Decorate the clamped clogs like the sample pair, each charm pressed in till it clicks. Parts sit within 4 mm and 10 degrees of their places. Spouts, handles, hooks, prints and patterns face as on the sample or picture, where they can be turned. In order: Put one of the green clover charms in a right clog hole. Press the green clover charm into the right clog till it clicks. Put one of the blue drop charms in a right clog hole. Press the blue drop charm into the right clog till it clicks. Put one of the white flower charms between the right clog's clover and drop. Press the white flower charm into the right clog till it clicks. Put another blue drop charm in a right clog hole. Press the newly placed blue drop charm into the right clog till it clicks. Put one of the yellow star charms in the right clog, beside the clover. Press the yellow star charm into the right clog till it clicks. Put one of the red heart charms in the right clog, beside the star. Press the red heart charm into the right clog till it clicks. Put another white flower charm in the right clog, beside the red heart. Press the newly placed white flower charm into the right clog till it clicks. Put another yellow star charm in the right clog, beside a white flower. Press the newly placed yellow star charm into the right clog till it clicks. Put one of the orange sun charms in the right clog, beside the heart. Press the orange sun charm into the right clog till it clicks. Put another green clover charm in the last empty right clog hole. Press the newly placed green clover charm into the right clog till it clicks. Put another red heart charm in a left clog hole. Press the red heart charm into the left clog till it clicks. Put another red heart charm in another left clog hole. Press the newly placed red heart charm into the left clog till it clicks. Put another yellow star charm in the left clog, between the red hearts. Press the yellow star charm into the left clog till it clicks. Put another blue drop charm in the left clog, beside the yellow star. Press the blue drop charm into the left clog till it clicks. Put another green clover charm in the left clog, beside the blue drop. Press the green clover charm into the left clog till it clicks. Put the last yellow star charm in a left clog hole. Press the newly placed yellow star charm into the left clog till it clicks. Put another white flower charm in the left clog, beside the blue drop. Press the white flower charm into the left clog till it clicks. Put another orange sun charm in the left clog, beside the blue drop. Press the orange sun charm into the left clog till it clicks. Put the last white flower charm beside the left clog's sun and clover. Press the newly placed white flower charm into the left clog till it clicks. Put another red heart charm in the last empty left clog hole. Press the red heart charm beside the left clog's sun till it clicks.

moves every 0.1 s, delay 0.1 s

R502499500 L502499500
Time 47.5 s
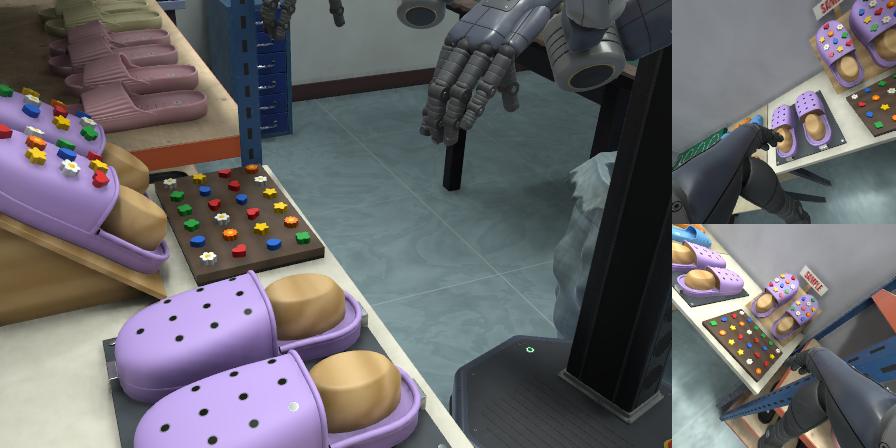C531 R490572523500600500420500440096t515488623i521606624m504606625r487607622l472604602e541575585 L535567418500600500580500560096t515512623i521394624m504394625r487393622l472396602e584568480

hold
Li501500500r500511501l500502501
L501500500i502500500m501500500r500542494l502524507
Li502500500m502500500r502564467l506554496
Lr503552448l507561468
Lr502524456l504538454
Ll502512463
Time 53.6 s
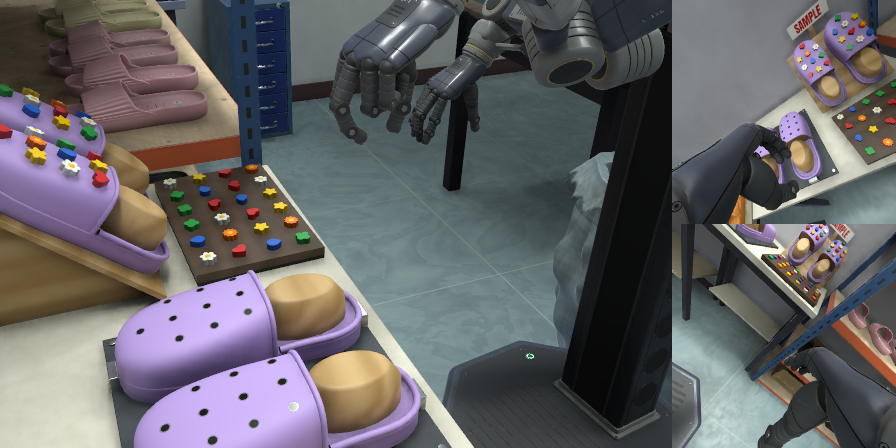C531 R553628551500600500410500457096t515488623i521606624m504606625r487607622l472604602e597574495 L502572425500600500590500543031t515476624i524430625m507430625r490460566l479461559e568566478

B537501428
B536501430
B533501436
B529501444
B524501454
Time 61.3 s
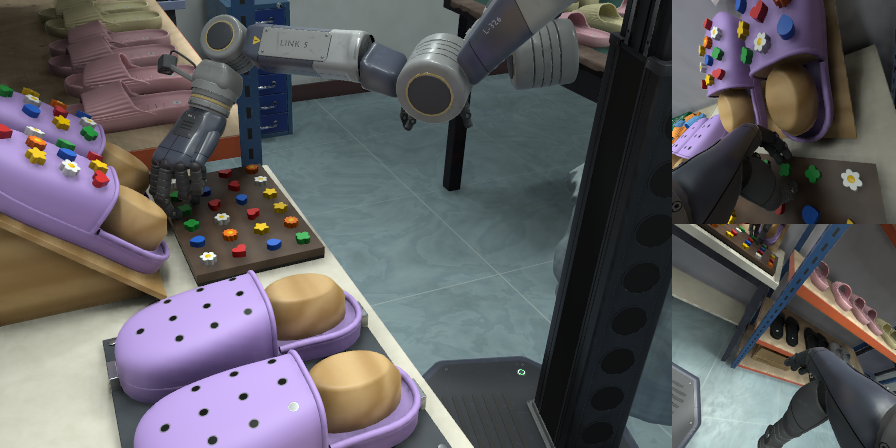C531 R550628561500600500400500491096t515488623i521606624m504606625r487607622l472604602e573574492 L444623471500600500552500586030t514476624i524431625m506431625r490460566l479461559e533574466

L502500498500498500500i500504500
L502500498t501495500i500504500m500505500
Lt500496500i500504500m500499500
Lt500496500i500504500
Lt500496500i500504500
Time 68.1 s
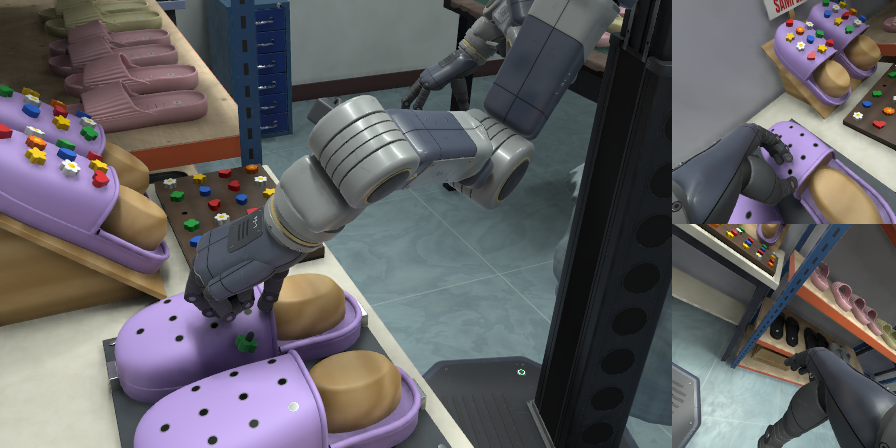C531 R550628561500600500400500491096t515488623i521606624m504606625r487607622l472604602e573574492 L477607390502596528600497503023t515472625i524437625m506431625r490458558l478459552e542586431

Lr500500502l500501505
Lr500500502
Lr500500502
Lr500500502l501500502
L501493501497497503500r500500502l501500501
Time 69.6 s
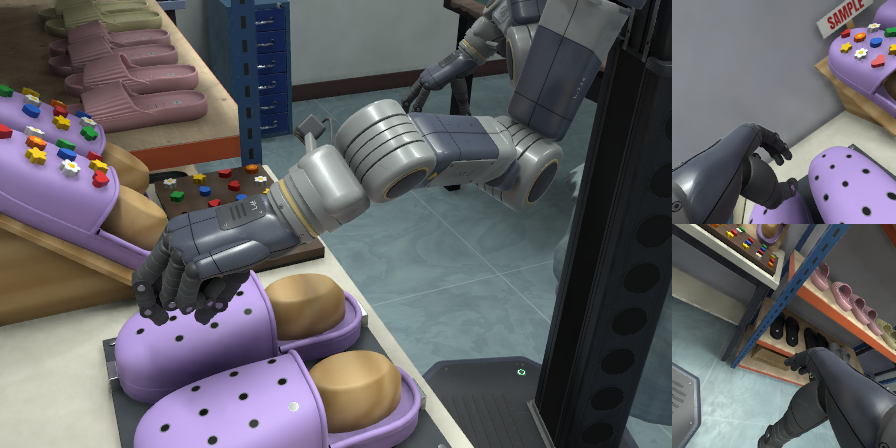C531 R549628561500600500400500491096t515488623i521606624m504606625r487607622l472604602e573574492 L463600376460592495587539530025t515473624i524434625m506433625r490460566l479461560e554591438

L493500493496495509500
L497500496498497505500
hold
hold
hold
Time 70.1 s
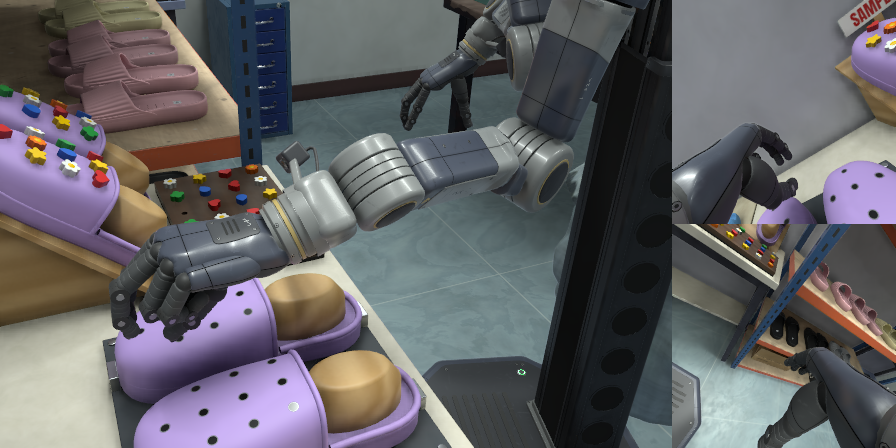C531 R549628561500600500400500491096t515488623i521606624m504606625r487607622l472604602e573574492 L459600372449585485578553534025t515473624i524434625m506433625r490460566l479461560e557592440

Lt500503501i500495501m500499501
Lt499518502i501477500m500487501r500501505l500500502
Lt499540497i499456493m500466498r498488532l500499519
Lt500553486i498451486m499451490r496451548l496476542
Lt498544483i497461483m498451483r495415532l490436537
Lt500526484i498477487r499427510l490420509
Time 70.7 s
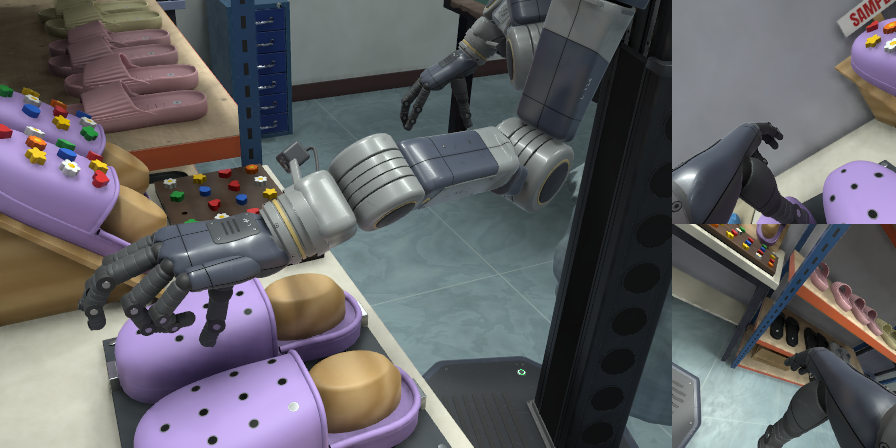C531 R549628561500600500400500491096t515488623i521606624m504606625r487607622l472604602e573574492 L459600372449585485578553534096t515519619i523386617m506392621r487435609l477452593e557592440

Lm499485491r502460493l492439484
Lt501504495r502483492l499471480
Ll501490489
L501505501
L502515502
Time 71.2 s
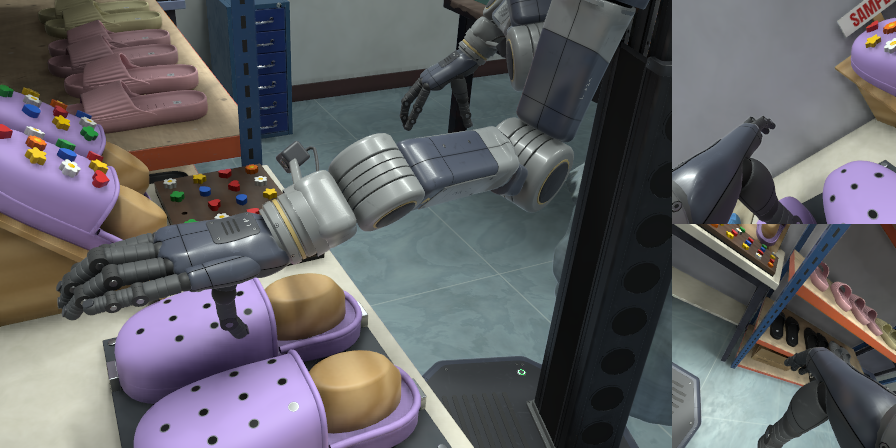C531 R549628561500600500400500491096t515488623i521606624m504606625r487607622l472604602e573574492 L458600372449585485578553534096t515536606i521370607m504370609r488371605l469376585e557592440

L502523503
L501526503
L500525503
L501523503499499500500
L501518502
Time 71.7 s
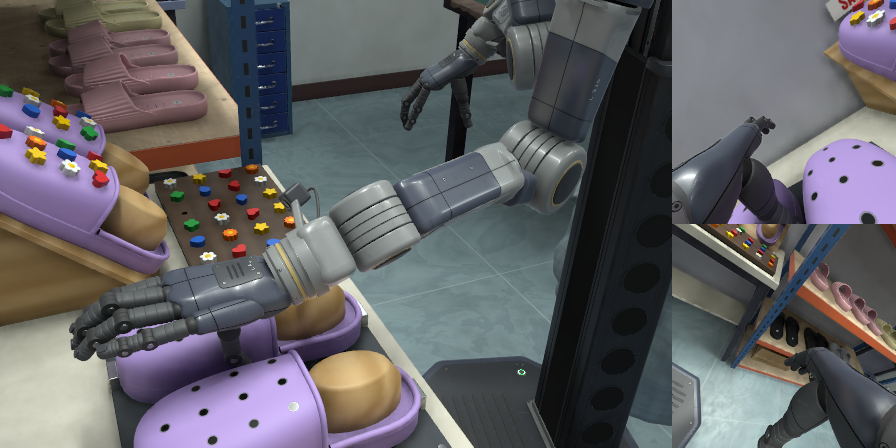C531 R550628561500600500400500491096t515488623i521606624m504606625r487607622l472604602e573574492 L459613373449585485578553534096t515536606i521370607m504370609r488370605l470377586e561593440

L501512502500500500500
L502507502
L503504503
L504501503
L505499503
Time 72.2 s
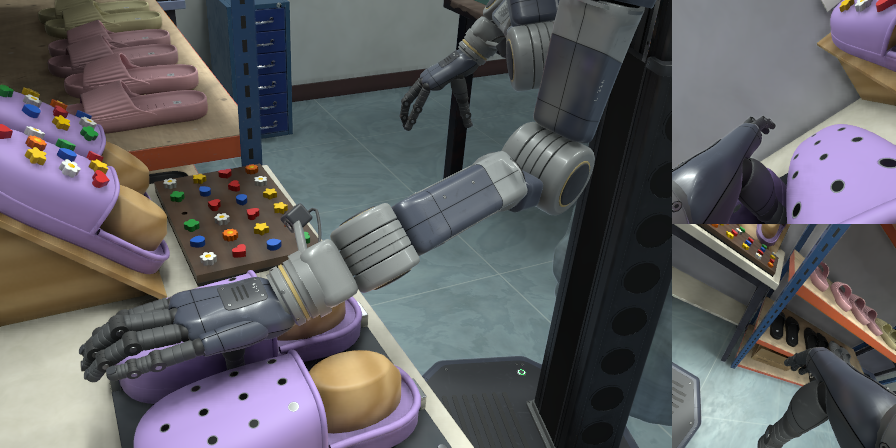C531 R549628561500600500400500491096t515488623i521606624m504606625r487607622l472604602e573574492 L459619374449585484578553534096t515536606i521370607m504370609r488370605l470377586e564594440

L506499503
L507499503
L508499503
L508499504
L509499504
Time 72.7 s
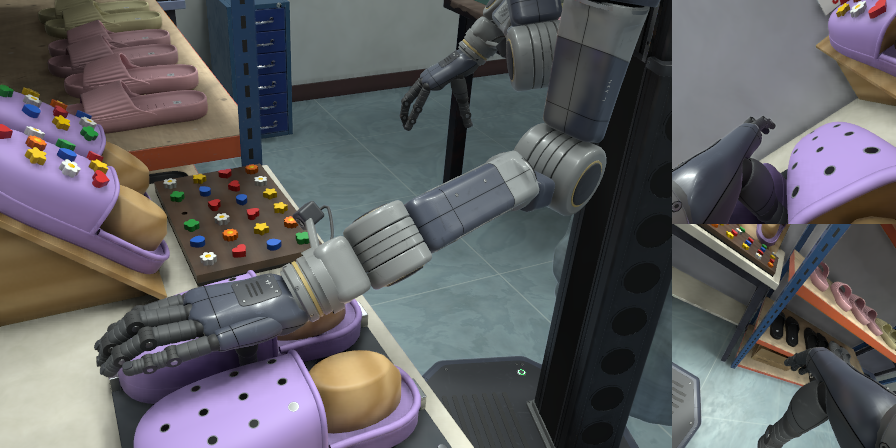C531 R549628561500600500400500491096t515488623i521606624m504606625r487607622l472604602e573574492 L463619376449585484578553534096t515536606i521370607m504370609r488370605l470377586e568594441

L511499504
L512499505
L512499506
L513499507498500500500
L514499508496500499500
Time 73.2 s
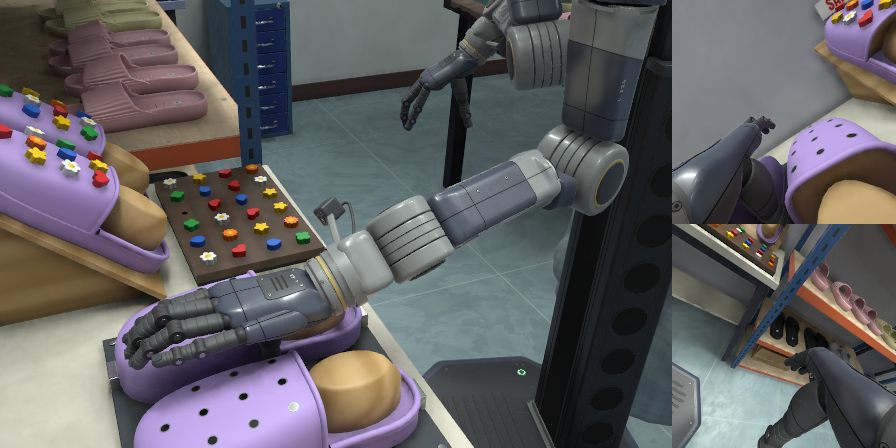C531 R549628561500600500400500491096t515488623i521606624m504606625r487607622l472604602e573574492 L469618378449585483578553534096t515536606i521370607m504370609r488370605l470377586e577594441

L515500508495500498500
L515500509494500497500
L514499509494500497500
L513499508494500498500
L511500507495500498500
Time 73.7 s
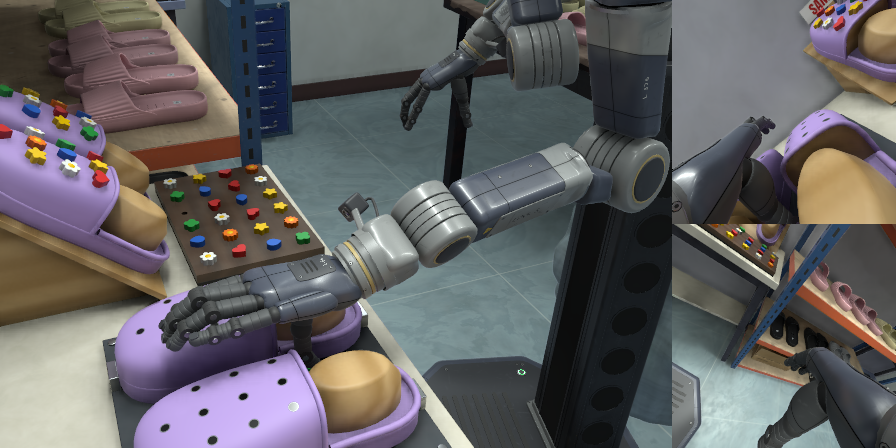C531 R550628561500600500400500491096t515488623i521606624m504606625r487607622l472604602e573574492 L476618382453585475580553529096t515536606i521370607m504370609r488370605l470377586e586594441

L508500506496500498500
L505499504
L503499502499501500500
hold
L501500500500500500500
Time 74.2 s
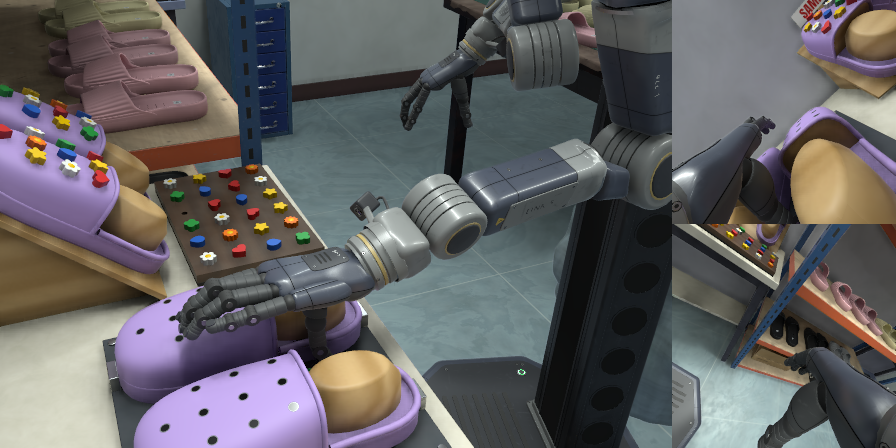C531 R550628561500600500400500491096t515488623i521606624m504606625r487607622l472604602e573574492 L479618384454584471581553525096t515536606i521370607m504370609r488370605l470377586e592593441

hold
L500499501
L500496500
L499491498
L496487495
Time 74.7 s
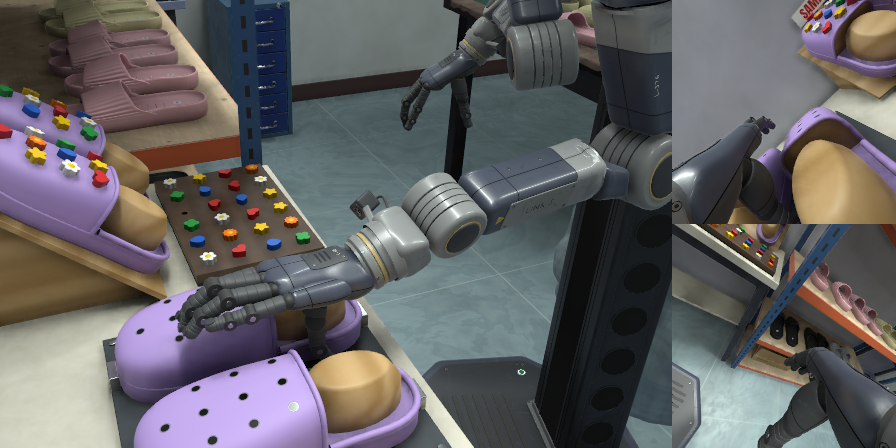C531 R550628561500600500400500491096t515488623i521606624m504606625r487607622l472604602e573574492 L479618384455584471581553526096t515536606i521370607m504370609r488370605l470377585e592593441

L491484491
L486487488
L482494486
L483501488
L488508491
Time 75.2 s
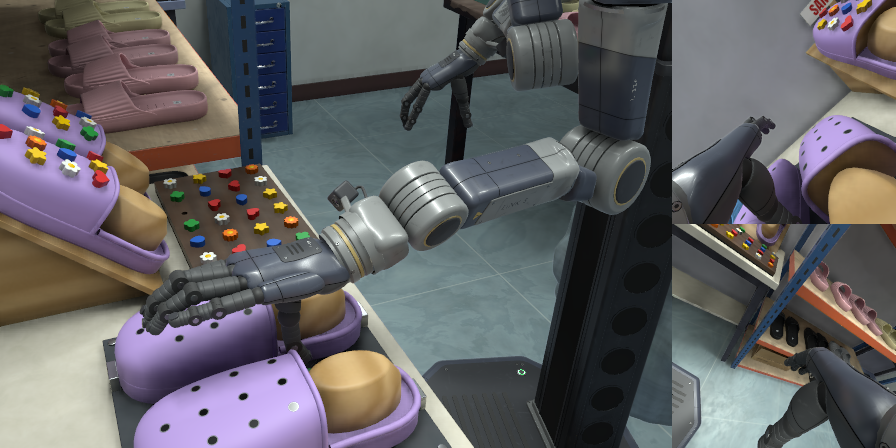C531 R549628561500600500400500491096t515488623i521606624m504606625r487607622l472604602e573574492 L471613377455584471581552526096t515536606i521370607m504370609r488370605l470376585e578594441

L494511495
L499511497
L501509499
L502507500
L503503501
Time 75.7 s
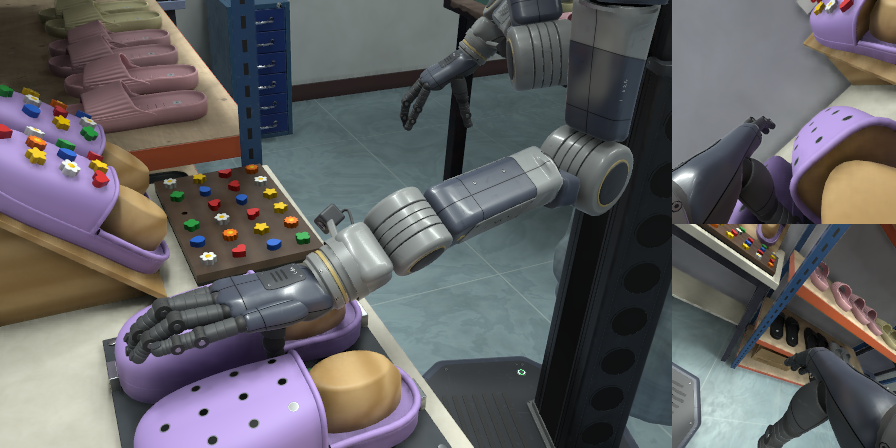C531 R550628561500600500400500491096t515488623i521606624m504606625r487607622l472604602e573574492 L469618375455584471581553526096t515536606i521370607m504370609r488370605l470376585e576594441

L504500502
L505499504
L507500504
L508499504
L508499504
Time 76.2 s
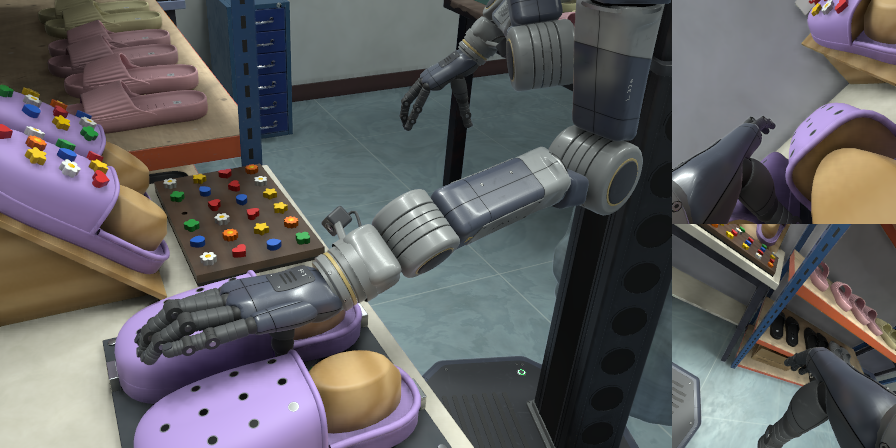C531 R549628561500600500400500491096t515488623i521606624m504606625r487607622l472604602e573574492 L472619376455584471581553526096t515536606i521370607m504370609r488370605l470376585e579594441

L508499504
L507499504
L507499504
L506499504
L505499502
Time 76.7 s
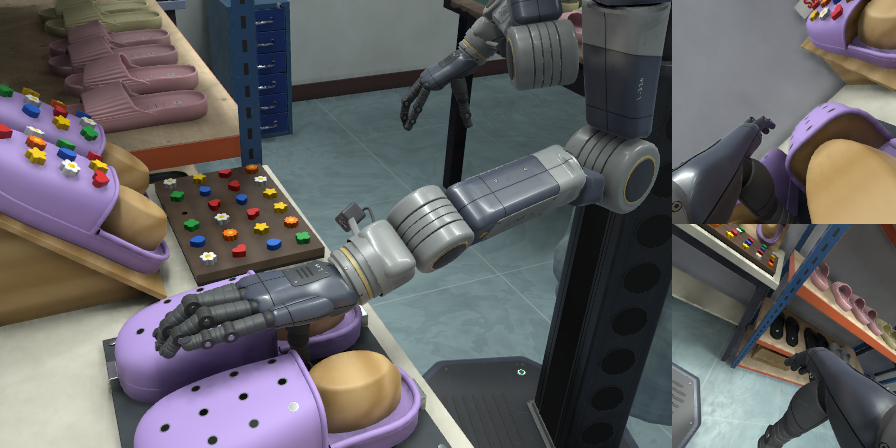C531 R550628561500600500400500491096t515488623i521606624m504606625r487607622l472604602e573574492 L475619378455584471581553526096t515536606i521370607m504370609r488370605l470376585e584594441

hold
hold
hold
L502500502
L505500504
L506499505
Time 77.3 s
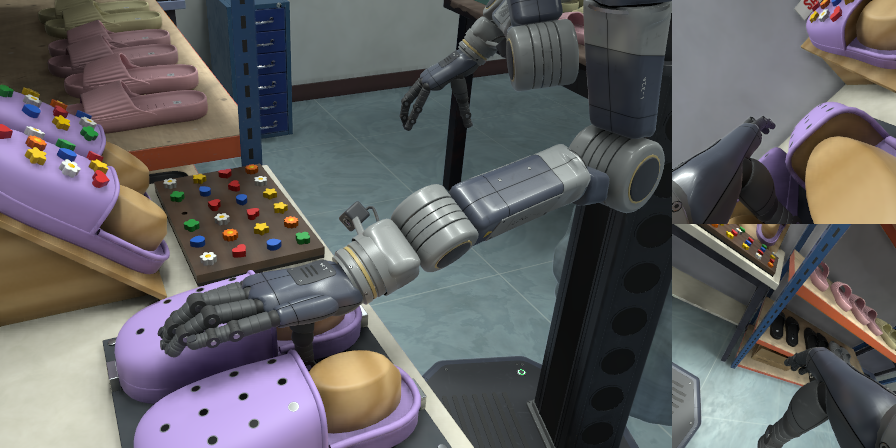C531 R549628561500600500400500491096t515488623i521606624m504606625r487607622l472604602e573574492 L477619379455584471581553526096t515536606i521370607m504370609r488370605l470376585e586594441

L507499506
L507499506
L508499506
L508499505
L507499505
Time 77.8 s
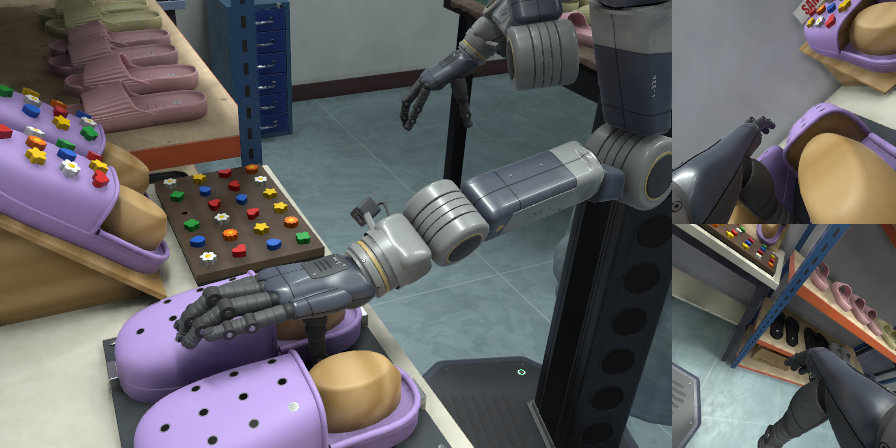C531 R550628561500600500400500491096t515488623i521606624m504606625r487607622l472604602e573574492 L480619382455584471581553526096t515536606i521370607m504370609r488370605l470376585e591593441

L506500505
L505500504e508498497
hold
L501499501
hold
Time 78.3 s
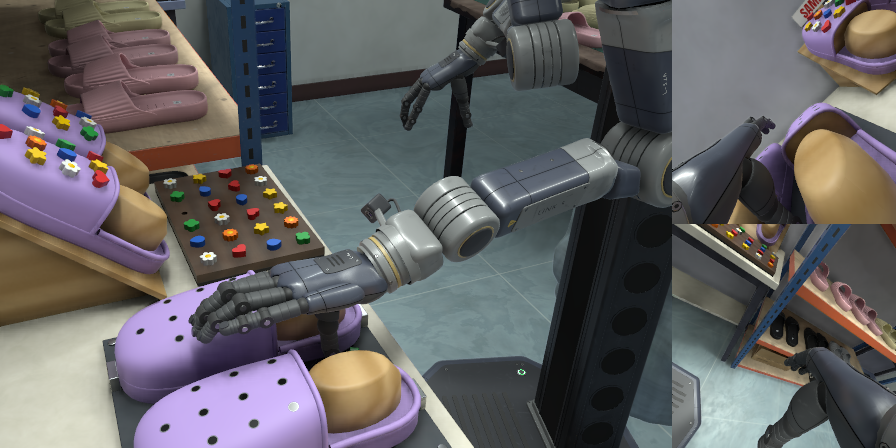C531 R550628561500600500400500491096t515488623i521606624m504606625r487607622l472604602e573574492 L482619383455584471581553526096t515536606i521370607m504370609r488370605l470376585e595592441

hold
L503499501
L504499502
L505499502
L506500502
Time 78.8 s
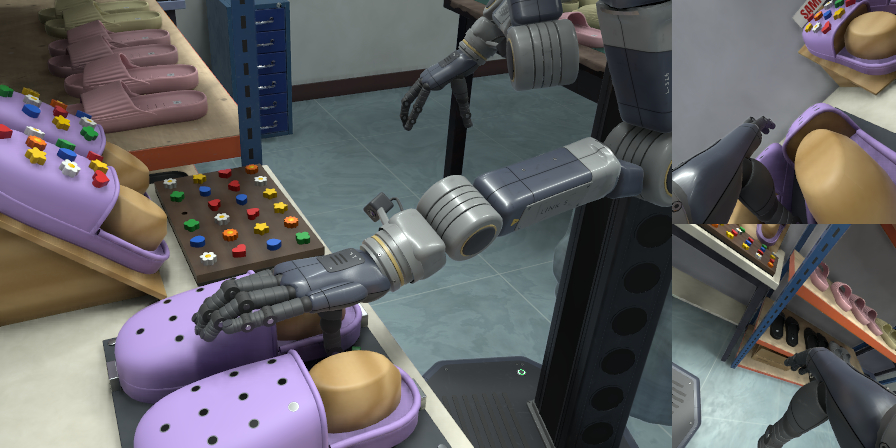C531 R550628561500600500400500491096t515488623i521606624m504606625r487607622l472604602e573574492 L483619384455584471581553526096t515536606i521370607m504370609r488370605l470376585e596592441

L506500504
L505499506
L506499506
L506499506
L506499505
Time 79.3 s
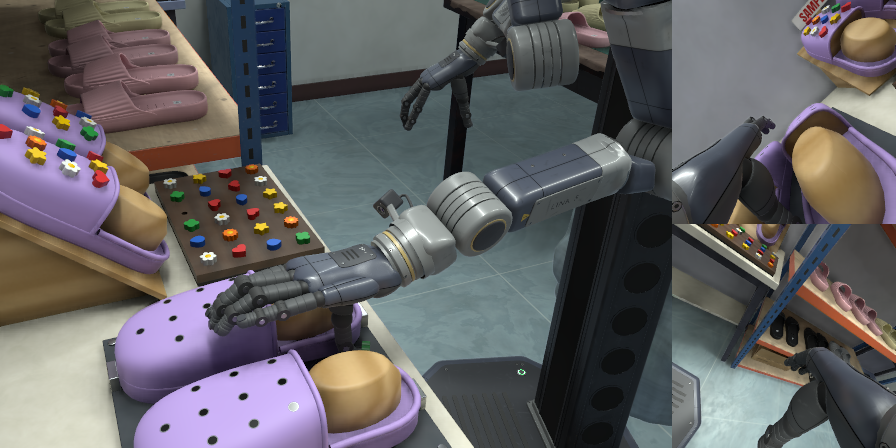C531 R550628561500600500400500491096t515488623i521606624m504606625r487607622l472604602e573574492 L486619386455584471581553526096t515536606i521370607m504370609r488370605l470376585e600590441

L506500505
L505500505
L504499504
hold
hold
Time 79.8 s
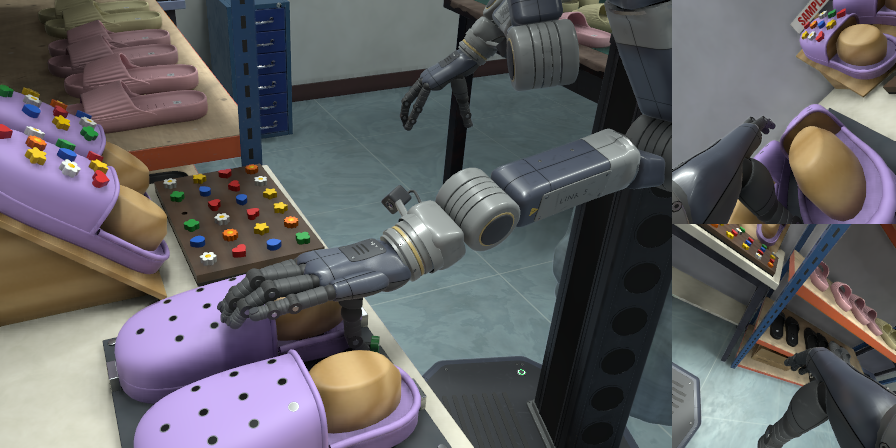C531 R550628561500600500400500491096t515488623i521606624m504606625r487607622l472604602e573574492 L489619388455584471581553526096t515536606i521370607m504370609r488370605l470376585e603589442

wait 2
L502500499
L503500498
L502499497
L500496495
L499489495
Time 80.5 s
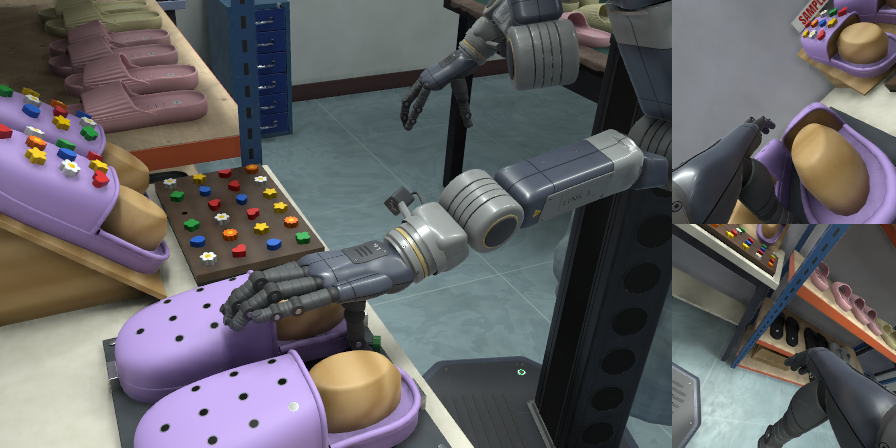C531 R550628561500600500400500491096t515488623i521606624m504606625r487607622l472604602e573574492 L489618387455584471581553526096t515536606i521370607m504370609r488370605l470376585e604589442

L498483497501499500500
L498482499505496496500
L498482500510492493500
L500479500512490492500
L504478500511489491500
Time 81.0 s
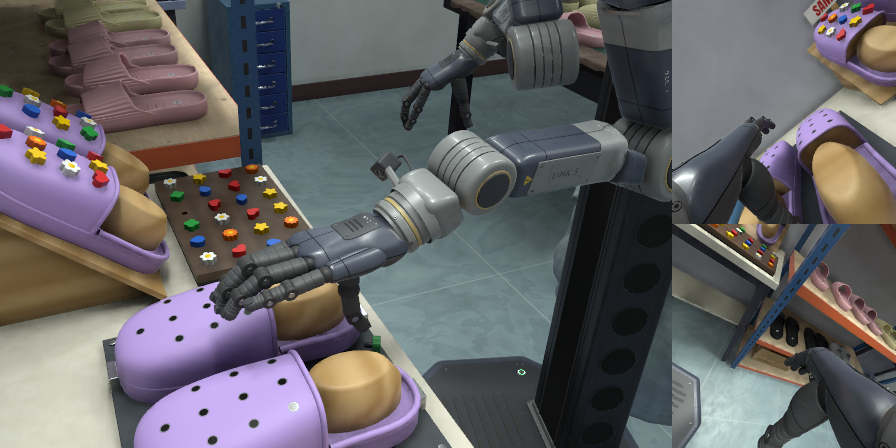C531 R550628561500600500400500491096t515488623i521606624m504606625r487607622l472604602e573574492 L489609386465591478582541540096t515536606i521370607m504370609r488370605l470376585e594592444

L509481503511489490500
L514486506511489490500
L518490508510489490500
L519493508509489489500
L517495508509489489500
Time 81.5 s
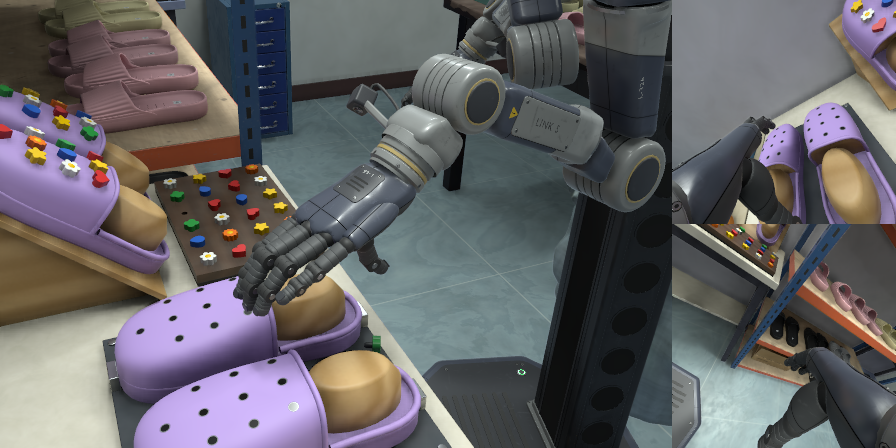C531 R550628561500600500400500491096t515488623i521606624m504606625r487607622l472604602e573574492 L496602389484598490577519561096t515536606i521370607m504370609r488370605l470376585e586594442

L515496507508489489500
L511497505506491491500
L507498503504495495500
L503499502502498497500
hold
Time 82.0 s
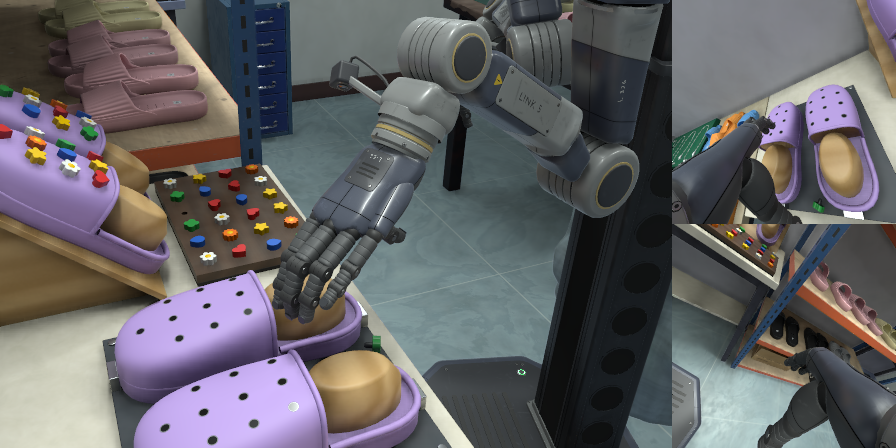C531 R549628561500600500400500491096t515488623i521606624m504606625r487607622l472604602e573574492 L502601391499600500568500574096t515536606i521370607m504370609r488370605l470376585e577594440

hold
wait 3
Lt501498503i499503503m499507503r500501501
Lt501492508i497510509m499539507r499519508l500505506
Lt502484513i495519514m500572490r500567502l503537521
Lt499479514i495521513m502574467r502582476l507574507
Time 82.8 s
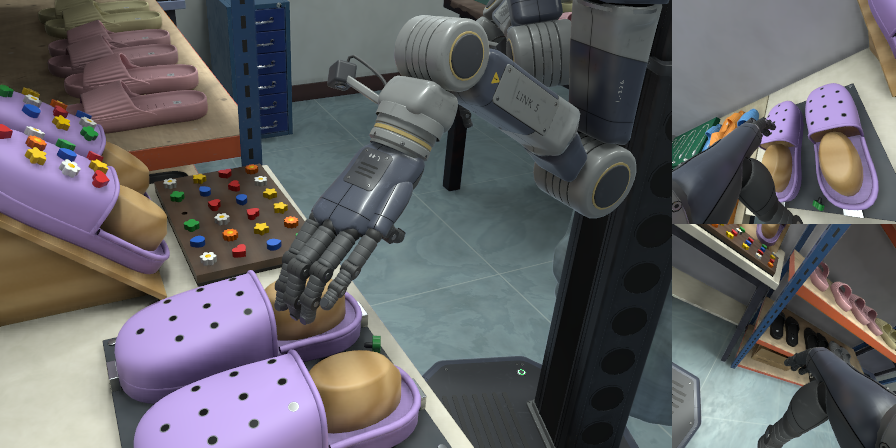C531 R550628561500600500400500491096t515488623i521606624m504606625r487607622l472604602e573574492 L502601391500600500568500574096t515534609i520373611m504382613r487374607l470377586e576594440

Lt500483510m503547460r503564453l508577473
Lm502517473l506546455
Lt500496501m501505491l502513468
Lt500499500m500501497l501500488
Lm500500499r500500498l501500496
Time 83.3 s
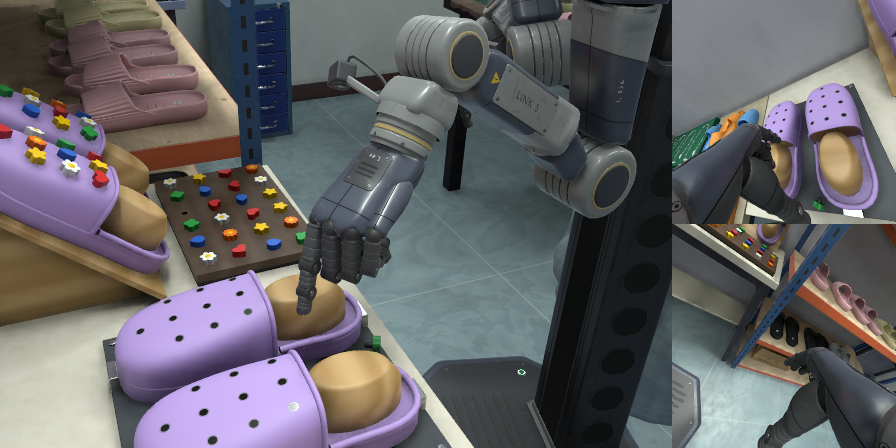C531 R550628561500600500400500491096t515488623i521606624m504606625r487607622l472604602e573574492 L502601391500600500568500574072t516512623i515394624m506456575r490459568l478461563e576594440

hold
hold
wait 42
L503500501500497503500t500496501i500505501
L505500502500493506500t500484502i500516502
L507500503501491508500t500483501i500517501
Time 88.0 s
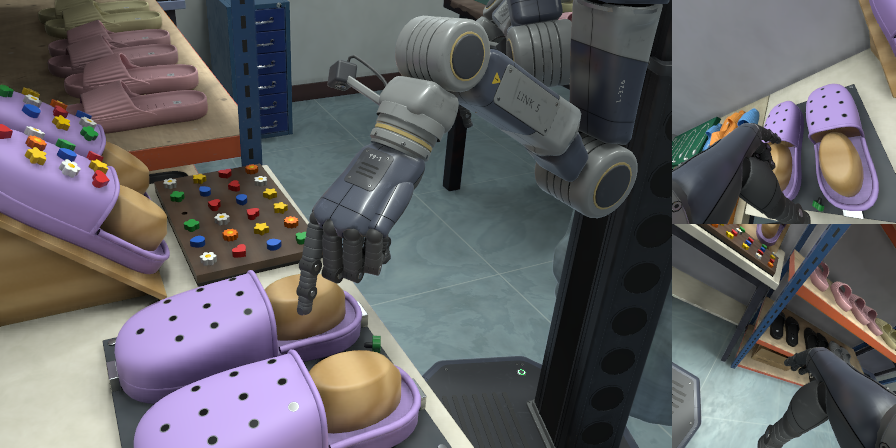C531 R549628561500600500400500491096t515488623i521606624m504606625r487607622l472604602e573574492 L503601392497600500565502576068t515510623i515397624m506457574r490459566l479461560e579594440

L507501504501489509500t500486500i500514500
L507502504501488510500t500489500i500512500
L508502504502488510500t500485500i500513500
L508503504503488510500t500484500i500513500
L507503503503488510500i500512500
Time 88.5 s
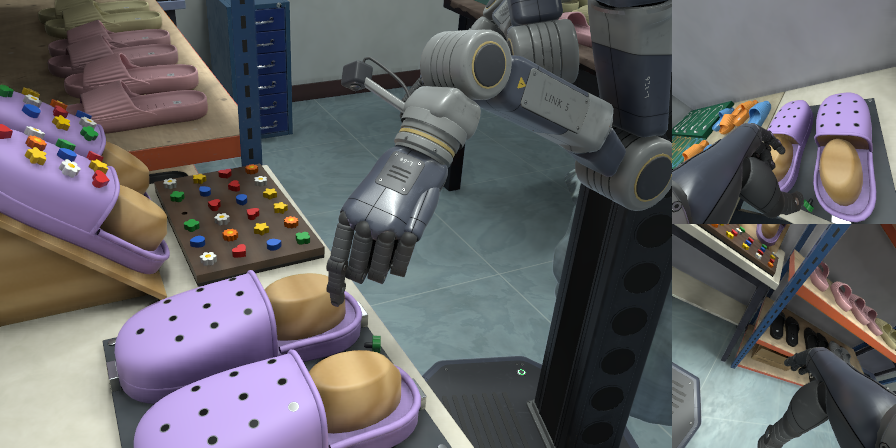C531 R550628561500600500400500491096t515488623i521606624m504606625r487607622l472604602e573574492 L505602393482598500548509587036t515489624i515419625m506457574r490459566l479461560e591593442

L507504503503488510500t500491500i500504500
L508504504504488510500t500499500i500504500
L508505504504488510500t500498500i500503500
L507506503504489510500t500500499i500502500
L507508503505489510500t500494499i500506499m500500498r500500499l500500499
